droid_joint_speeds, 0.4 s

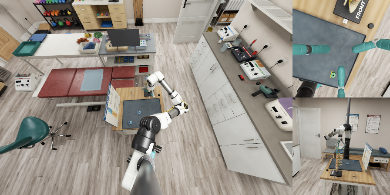R joints -49 41 76 116 -118 109 -40, 156 -624 1077, 7 -14 -99, -97 -25 -3, 47, tips 0 -30 168, 26 15 167, -26 15 168. Torso joints 524. Base. Head -69 61. Camera -8 -73 2030, 17 -44 -88, -94 -35 0

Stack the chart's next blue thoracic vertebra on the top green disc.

[0.09, -0.01, -0.61, 0.26, -0.15, -0.17, 0.87, 0.73, 0.000, 0.000, 0.000, 0.000, 0.000, 0.000, 0.000, 0.000, 0.000, 0.001, 0.000, 0.000, 0.000, 0.00, 0.00]
